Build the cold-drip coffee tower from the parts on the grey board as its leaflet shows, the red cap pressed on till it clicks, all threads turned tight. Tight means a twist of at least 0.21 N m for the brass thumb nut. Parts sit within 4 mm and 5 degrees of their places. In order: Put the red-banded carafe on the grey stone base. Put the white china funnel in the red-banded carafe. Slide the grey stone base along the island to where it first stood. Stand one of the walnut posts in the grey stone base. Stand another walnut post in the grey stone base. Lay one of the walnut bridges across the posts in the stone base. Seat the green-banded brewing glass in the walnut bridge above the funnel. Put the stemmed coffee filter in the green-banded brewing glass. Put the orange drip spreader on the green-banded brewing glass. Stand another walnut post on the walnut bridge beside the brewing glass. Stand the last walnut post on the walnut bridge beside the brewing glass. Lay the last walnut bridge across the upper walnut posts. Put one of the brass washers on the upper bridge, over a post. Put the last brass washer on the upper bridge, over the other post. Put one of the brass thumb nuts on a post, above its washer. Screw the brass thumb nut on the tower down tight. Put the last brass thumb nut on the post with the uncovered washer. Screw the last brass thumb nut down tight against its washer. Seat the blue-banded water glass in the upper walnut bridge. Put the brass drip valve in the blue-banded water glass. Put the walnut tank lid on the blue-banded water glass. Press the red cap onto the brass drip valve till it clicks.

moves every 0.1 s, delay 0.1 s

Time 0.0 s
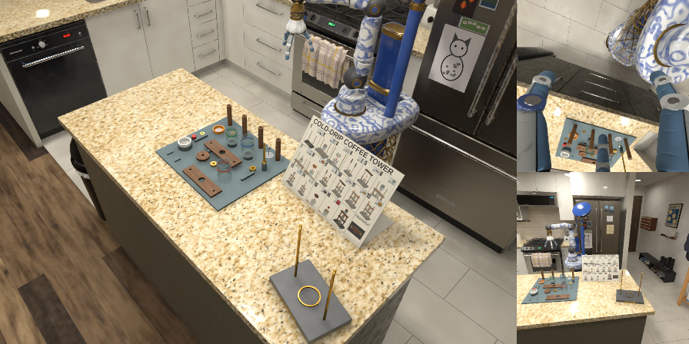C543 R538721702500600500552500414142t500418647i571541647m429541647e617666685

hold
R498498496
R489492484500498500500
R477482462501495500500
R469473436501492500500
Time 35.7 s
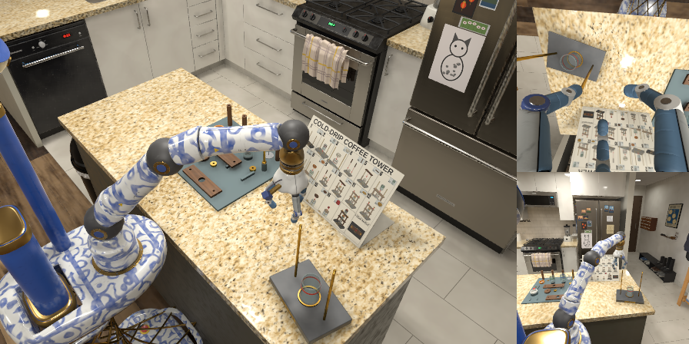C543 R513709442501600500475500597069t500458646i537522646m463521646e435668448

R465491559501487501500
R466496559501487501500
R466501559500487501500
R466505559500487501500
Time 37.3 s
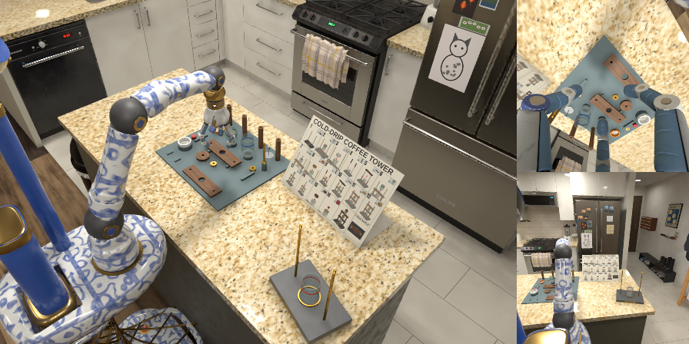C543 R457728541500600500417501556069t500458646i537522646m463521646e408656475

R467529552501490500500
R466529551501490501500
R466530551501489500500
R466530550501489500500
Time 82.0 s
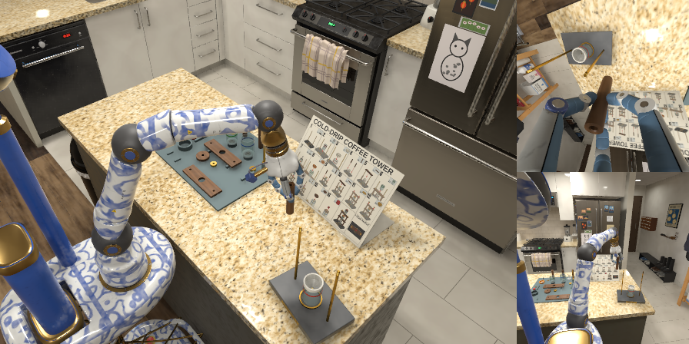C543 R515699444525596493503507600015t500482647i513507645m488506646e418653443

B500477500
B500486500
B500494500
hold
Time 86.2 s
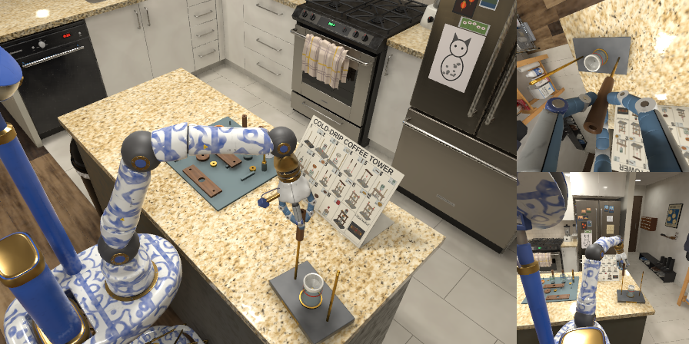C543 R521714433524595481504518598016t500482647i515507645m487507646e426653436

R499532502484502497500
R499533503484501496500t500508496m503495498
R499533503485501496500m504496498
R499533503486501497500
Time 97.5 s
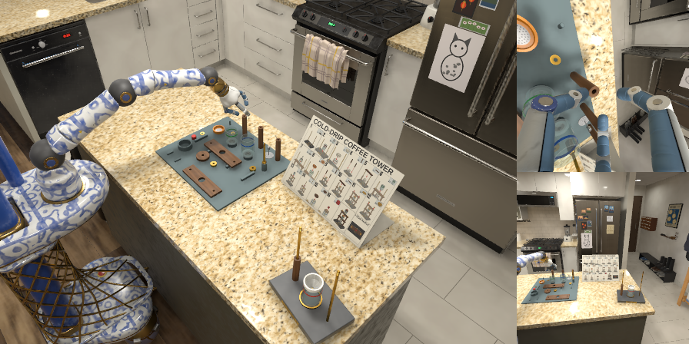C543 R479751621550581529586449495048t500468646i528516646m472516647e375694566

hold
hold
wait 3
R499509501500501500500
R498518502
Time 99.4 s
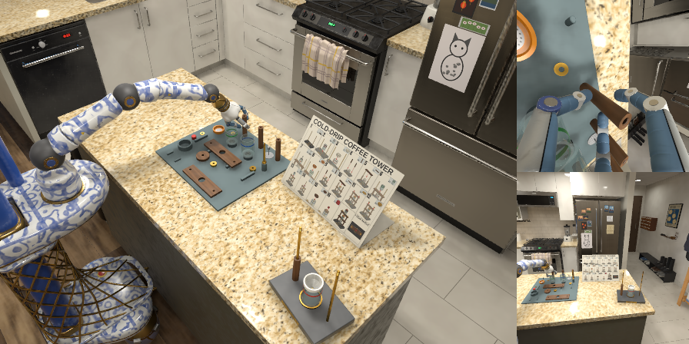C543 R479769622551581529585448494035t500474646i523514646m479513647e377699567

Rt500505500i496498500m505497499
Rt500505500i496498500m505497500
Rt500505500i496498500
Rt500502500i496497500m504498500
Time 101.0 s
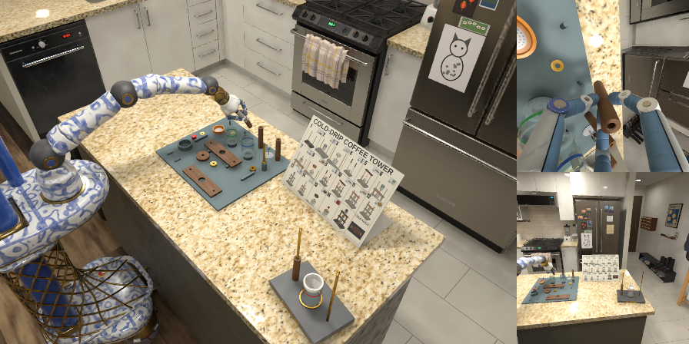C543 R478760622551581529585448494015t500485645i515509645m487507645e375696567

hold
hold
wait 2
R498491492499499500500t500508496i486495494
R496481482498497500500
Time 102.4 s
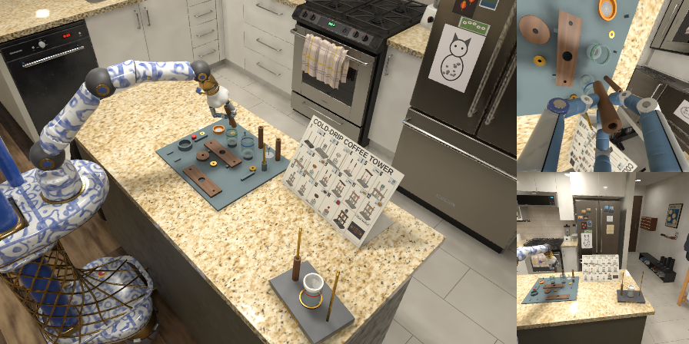C543 R464732586533591525582459540015t500485645i515509645m487507645e367672546

R483478464495491503500
R488484476498495502500
R494492488
R498498496499499501500
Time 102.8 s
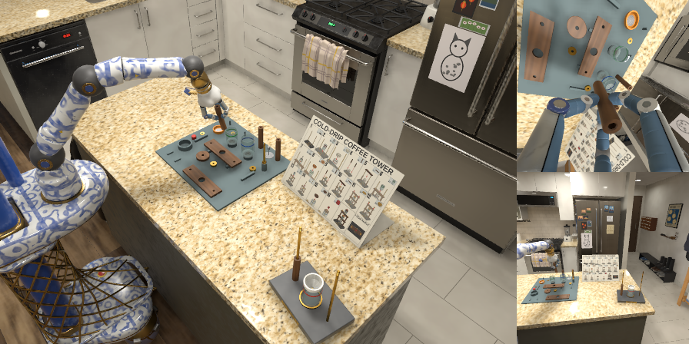C543 R457723573527593524577464552015t500485645i515509645m487507645e362666538

hold
hold
hold
B500498500
B500494500
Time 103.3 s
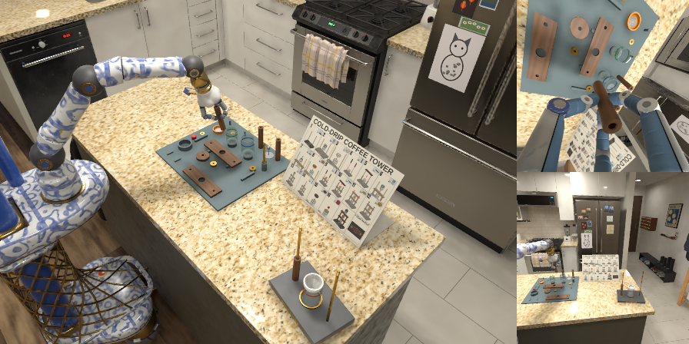C543 R456723573526594523577465553015t500485645i515509645m487507645e362666537

B500488500
B500483500
Ri486494493m516496491 B500478500
B500474500
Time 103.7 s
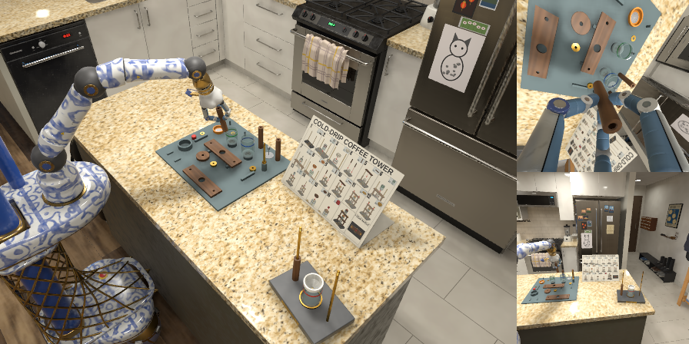C543 R459723570526594523577465553015t500485645i515509645m487507645e364666534

B500469500
B500465500
B500461500
B500457500
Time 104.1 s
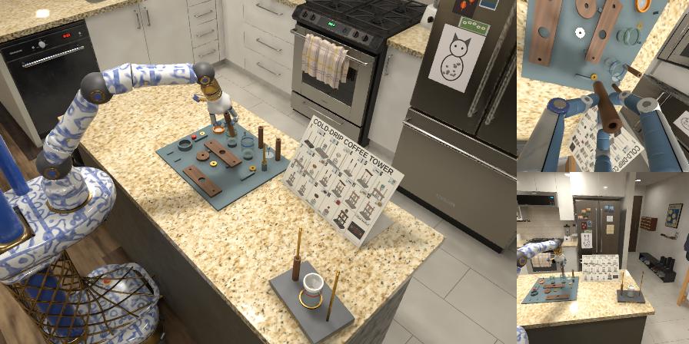C543 R468723560526594523577465553015t500486645i515509645m487508645e373666524

B500453500
B501451500
B501448500
B500445500
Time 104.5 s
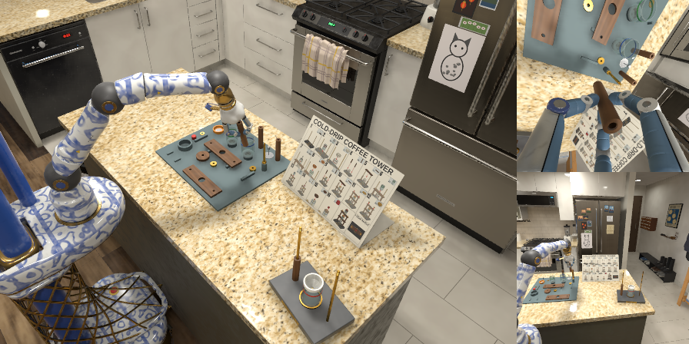C543 R478723547526594523577465553015t500486645i515509645m487508645e385666510

B500442500
B500441500
B500440500
B500439500
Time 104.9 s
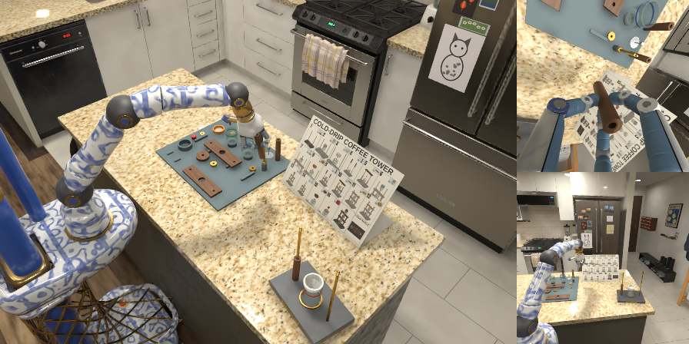C543 R496723527526594523577465553015t500486645i515509645m487508645e401666492

R500499499t500507497i485495493m516495492 B500438500
B500437500
B500438500
B501439500
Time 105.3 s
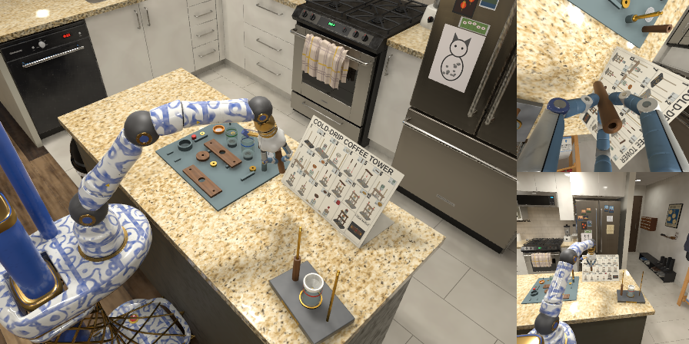C543 R513723508526594523577465553015t500486645i515510645m487508645e418666472

B501440500
B500442500
B500444500
B500446500
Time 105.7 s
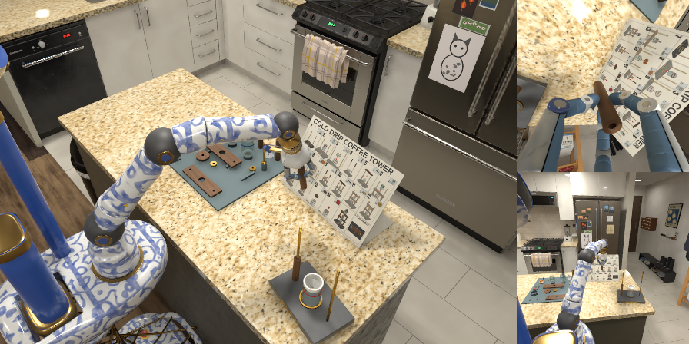C543 R530723489526594523577465553015t500486645i515510645m487508645e434666453

B500449500
Rt500506497i485494492m517495491 B500451500
B500455500
B500459500
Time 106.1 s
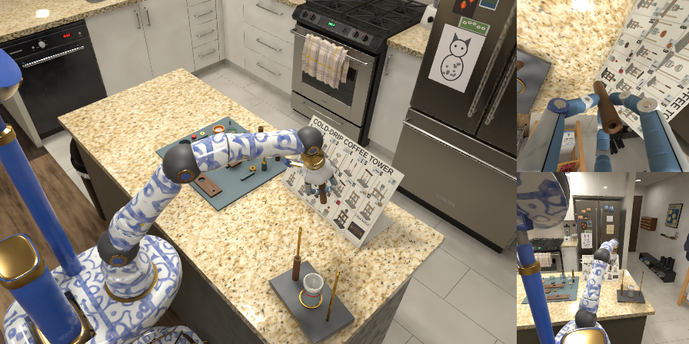C543 R544723472526594523577465553015t500486645i515510645m487508645e449666437

B500463500
B500467500
B500471500
B500475500
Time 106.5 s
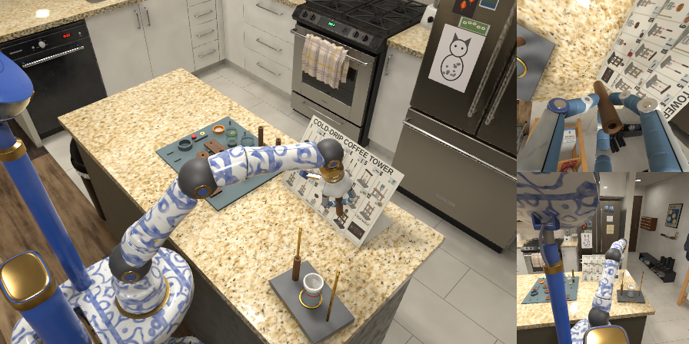C543 R554723460526594523577465553015t500486645i515510645m487508645e459666425

B500480500
B500486500
B500491500
hold
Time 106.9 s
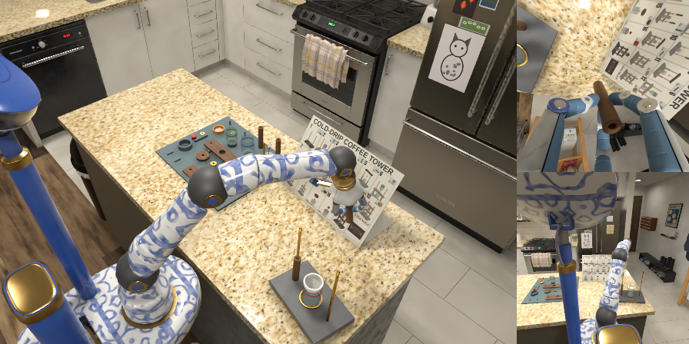C543 R560723453526594523577465553015t500486645i515510645m487508645e465666418

hold
hold
hold
Rm518495490
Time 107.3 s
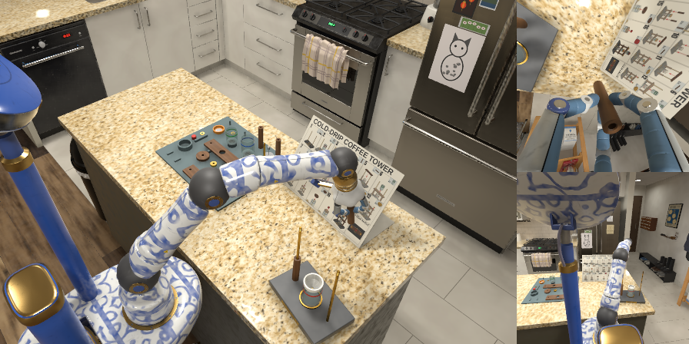C543 R560723453526594523577465553015t500486645i515510645m487508645e465666418

hold
hold
R497495491499499501500
R493490480499497501500i484495492
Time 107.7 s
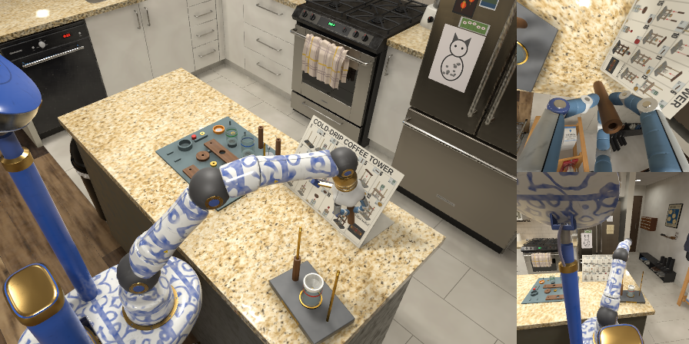C543 R560723453526594523577465553015t500486645i515510645m487508645e465666418

R488484466498493502500t500505497
R485480457496490504500
R483476449495487506500
R482473445495484506500
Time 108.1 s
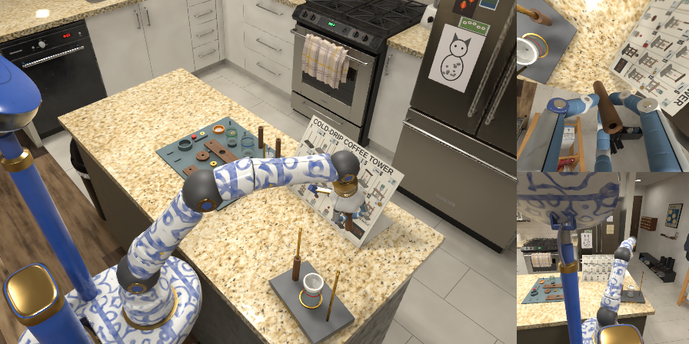C543 R555717440521595522573469561015t500486645i515510645m487508645e462663412

R481472443495483507500
R481473443496483507500
R482476448497486506500
R484479454497489505500
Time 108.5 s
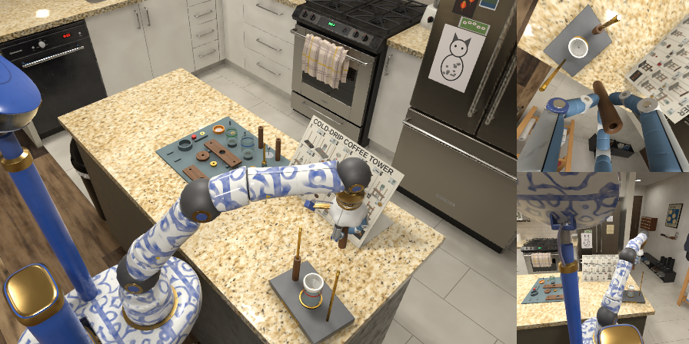C543 R547706417508598520560479578015t500485645i515510645m487508645e463663404

R488484466498493504500
R492490477499496503500t500505498
R496495488499498502500
hold
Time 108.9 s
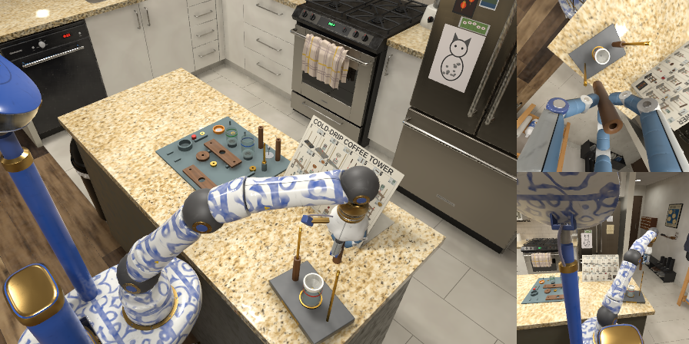C543 R541699402502598518551484584015t500485645i515510645m487508645e464664399

R500500500
hold
hold
hold
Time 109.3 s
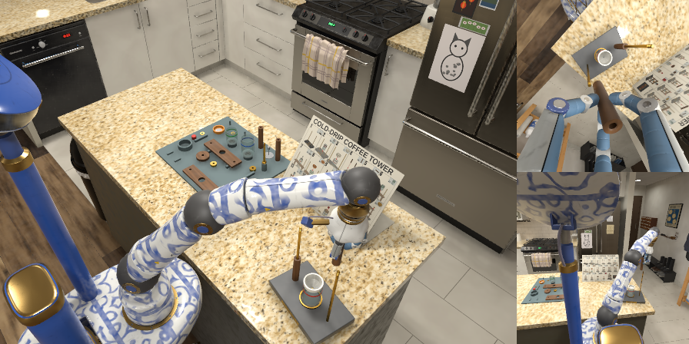C543 R541699401500598517551485585016t500485645i515510645m487508645e465665399

hold
R500500499
R501500496
R501501495501500500500
R501501494
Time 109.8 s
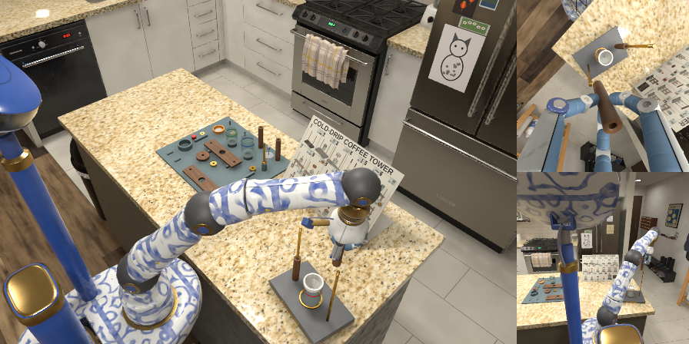C543 R541699400500598517551485585016t500485645i515510645m487508645e465665398

R501501494501500500500
R501501494
R501501494501500500500
R501501495
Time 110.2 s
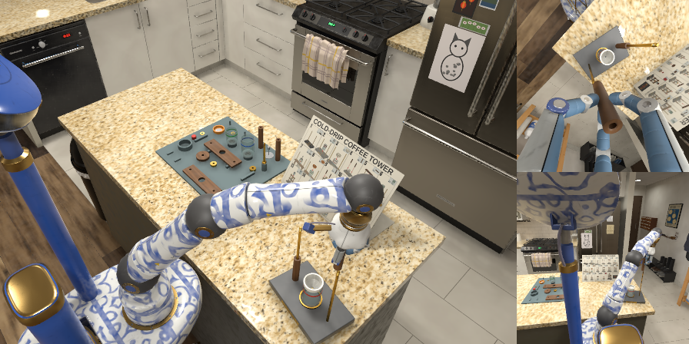C543 R542700398500598519551484584016t500485645i515510645m487508645e466666397

R501503496m518495490
R501505497
R500506498
R500505499
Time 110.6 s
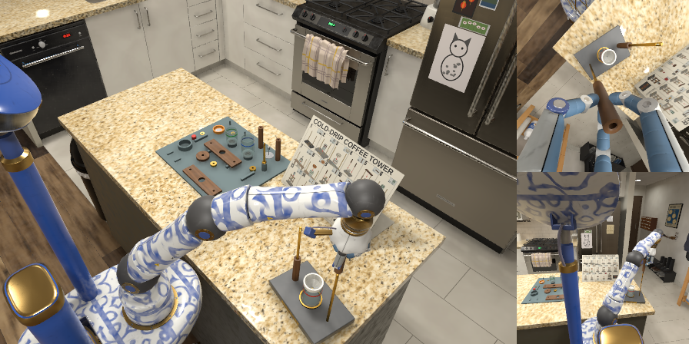C543 R542701396500598519551483584016t500485645i515510645m488508645e466666396

R500505500
R500505500
R500505500
R500505500
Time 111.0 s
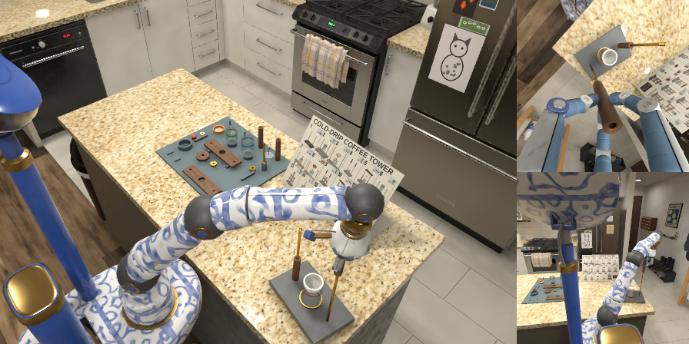C543 R542704396500598519551483584016t500485645i515510645m488508645e465665396

R500505500t499504498
R499505500i483495491
R500504500
hold
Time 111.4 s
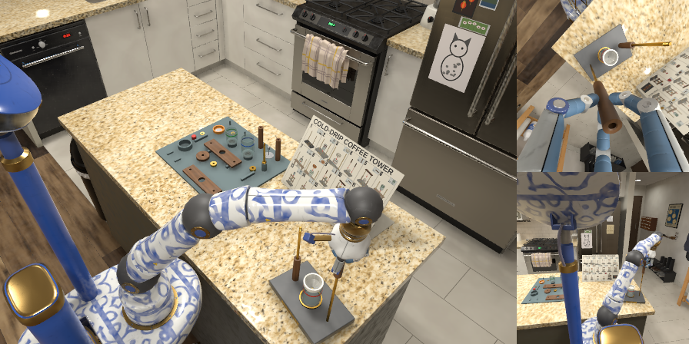C543 R542706396500598519551483584016t500485645i515510645m487508645e464665396

Ri484495492m517496491
hold
R499500500501500500500m518495490
R500506500502500500500t499502499i487497494m515497493
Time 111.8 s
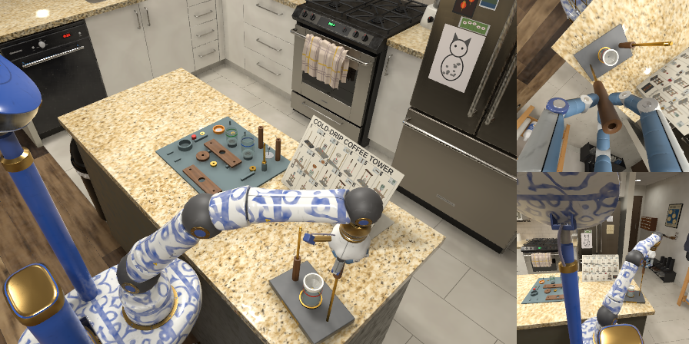C543 R542706396500598520551483584016t500485645i515510645m487508645e464665396

R500516499505500500500t500501500i489498495m512498494
R500525499508500500500t499500500i490498496m511498495
R499529498511500500500i491498497m509498496
R499531498514500500500i492498497
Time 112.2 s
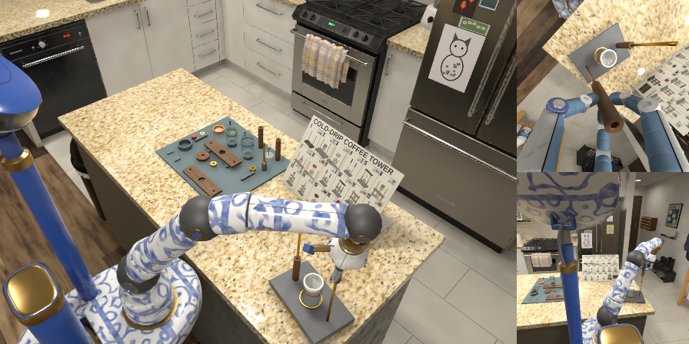C543 R542714396500596528551476583017t500484645i516510645m487508645e463664394

R500532498515500500500i492498497m508499497
R500532498515500500500t500500501i492498497m507499497
R499532498515500500500
R499532498514500500500i492498496
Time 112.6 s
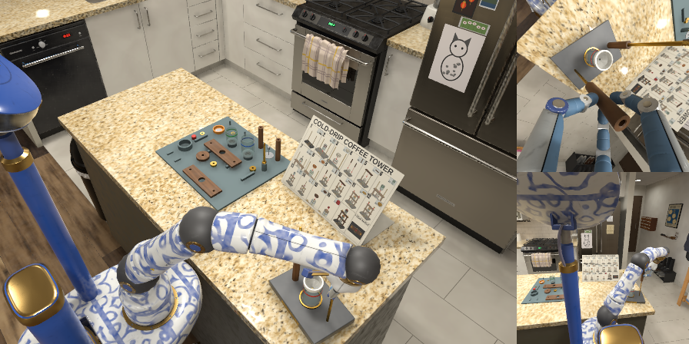C543 R542725396500589545551461577018t500484645i517511646m487508645e463666388

R499533498513500500500t500501499m506498497
R499533499510500500500i493497496
R499534500506500500500i492496496m506498498
R499534500t500501500
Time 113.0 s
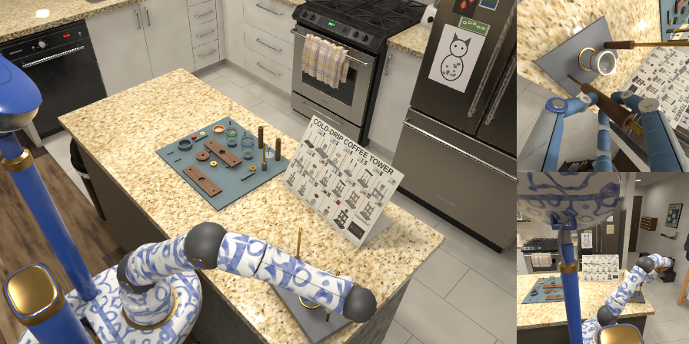C543 R542741396500579561550447568020t500483646i518512647m487509645e466671381

R499534501
R500532501
R499530501
R499526500
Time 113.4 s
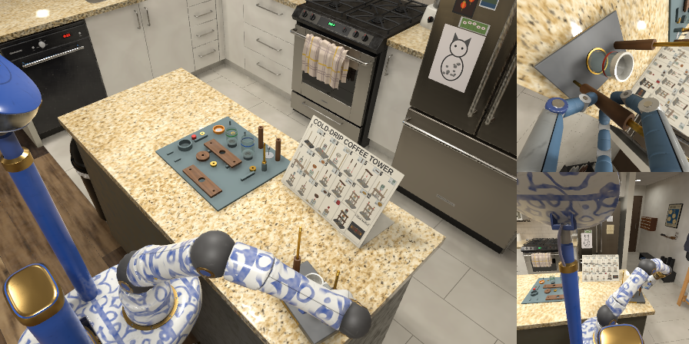C543 R542755396500579562550447568021t500482646i518511646m487510646e469675379

R500522500m505496497
R500518500
R500516500
R500512500t500501499i495499498m504496498
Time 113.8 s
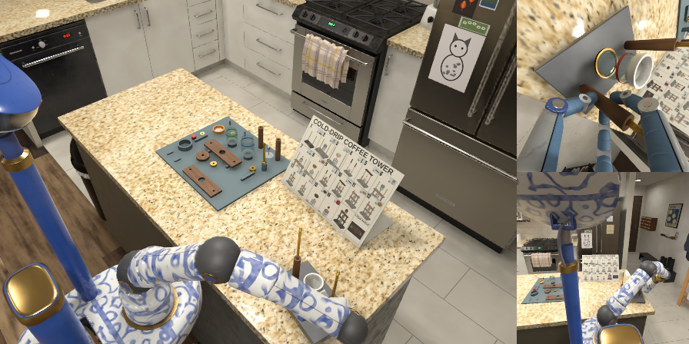C543 R542764396500579562550447568020t500482646i517510646m487510646e472678378

R500505500500501500500
Rm503496498
hold
hold
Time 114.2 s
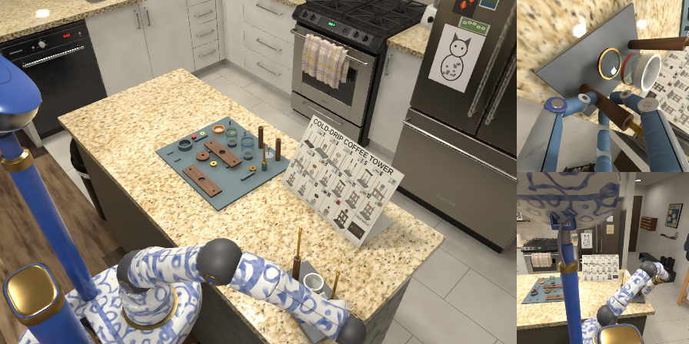C543 R542766396501579562551447568021t500481646i517510646m486510646e473679377

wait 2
R500499499
hold
Ri496499498m503495498
hold
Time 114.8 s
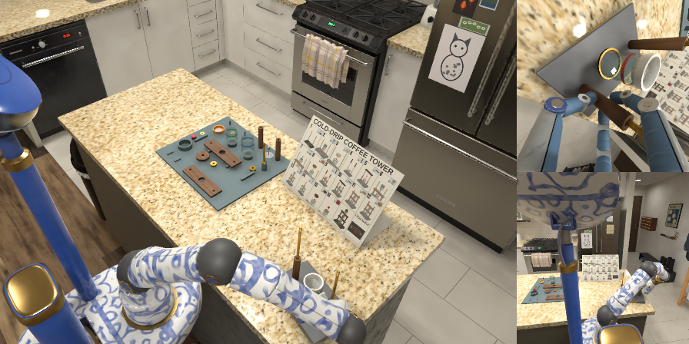C543 R542766396501579562551447568021t500481646i517510646m486510646e473679377

hold
Ri497500499m502497499
R500500500500499500500t500501500i499500500m501500500
Rt500499500i501500500m500501500
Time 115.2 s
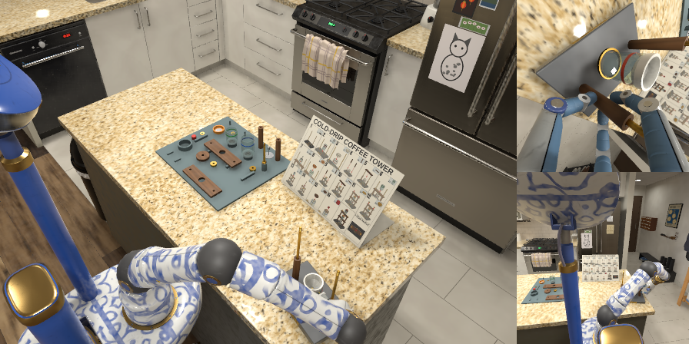C543 R542766396501579562551447568021t500481646i517510646m485509646e473679377

Rt500498500i501501500m499501500
hold
hold
hold
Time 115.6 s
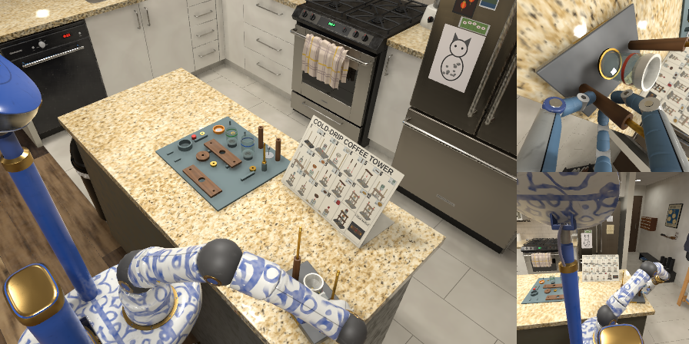C543 R542766396500579562550447568025t500479646i519511646m484510646e473679377

hold
R500499499t500495500i505502500m494503500
R499498499500501500500t500490500i509504500m490505500
R498497498i508504500
R497495497i505503500
R497494496m497502500
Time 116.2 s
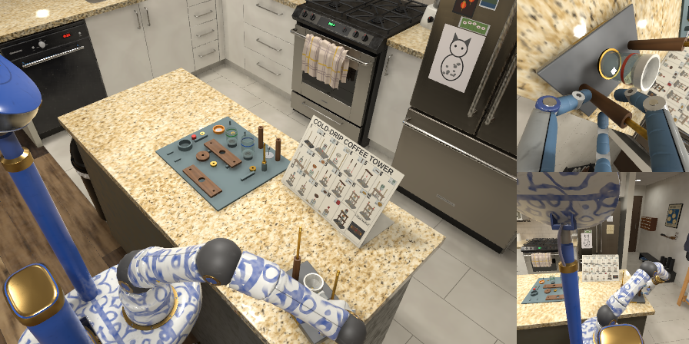C543 R542765395501579562551447568037t500473646i524514646m478513646e472678377

R496492494
R497487489
R499481484t500496500i503502500m496502500
R500475481t500491500i508504500m491505500
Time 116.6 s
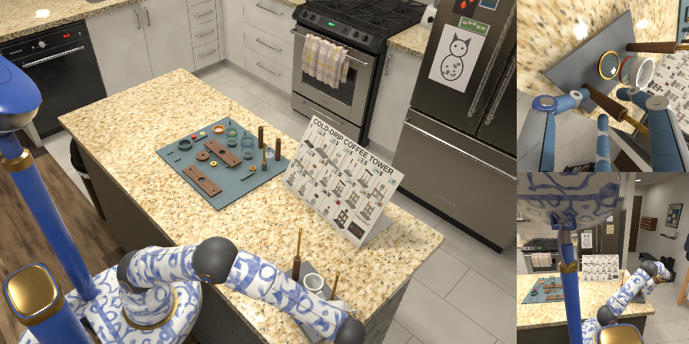C543 R540761392501579562551447568045t500469646i527516646m474515646e470677376

R498473480t500486500i512507500m487507500
R492474481t500483500i515509500m485509500
R483479485499499499500t500484500i514508500m485508500
R472486495498498498500i510506500
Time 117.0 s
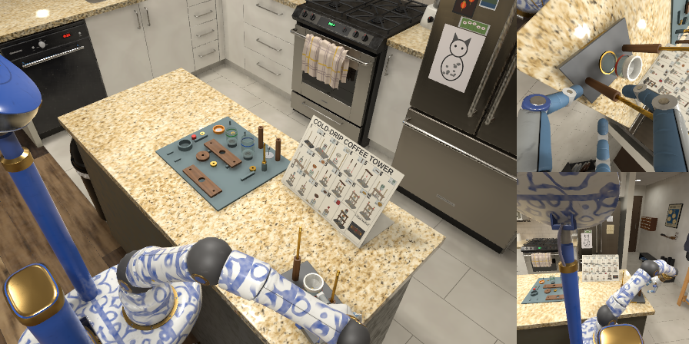C543 R539751384501579561551447568071t500456646i537522646m463522646e467675375

R462494506497497498500
R453502521496495498500
R448508534494494497500
R448512545493494497500
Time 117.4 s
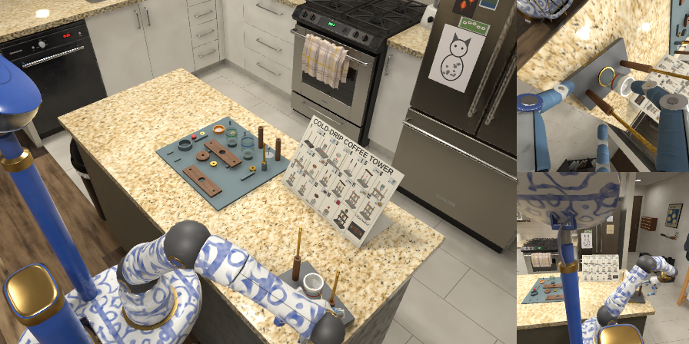C543 R527748385502581559547447571092t500446646i547527647m453527646e455663379

R450514551493494497500
R454514554493493498500
R457513555493493498500
R460512557492493497500
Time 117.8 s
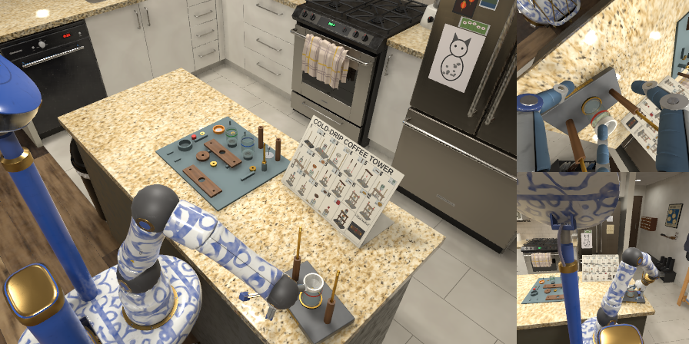C543 R506753404502586551539452579093t500445646i547527646m452527646e440652393

R462512559492492497500
R464511561493492497500
R466509561493492498500
R467508562493493498500
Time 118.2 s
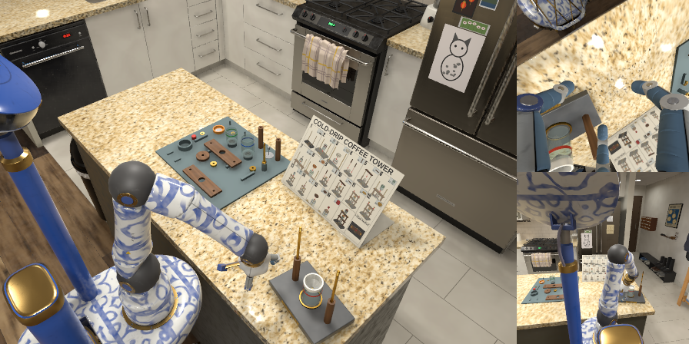C543 R488759431501591540526461588093t500445646i547527646m452527646e427648405

R468507563493493497500
R469506564493492498500
R470505565493492498500
R471505565494492498500
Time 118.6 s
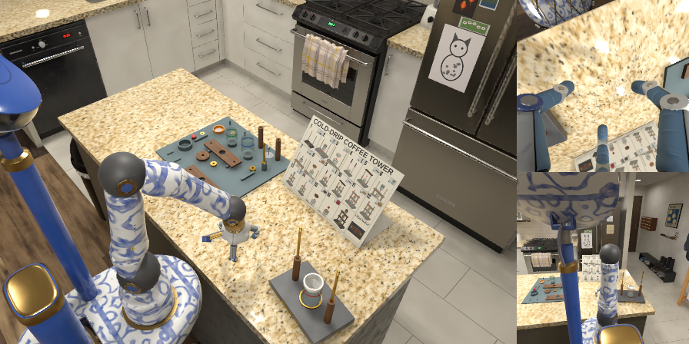C543 R475763457501596529516471594093t500445646i547527646m452527646e422648411

R471504566494492499500
R471503567494492499500
R471502568494492499500
R471502567495493499500e531518541
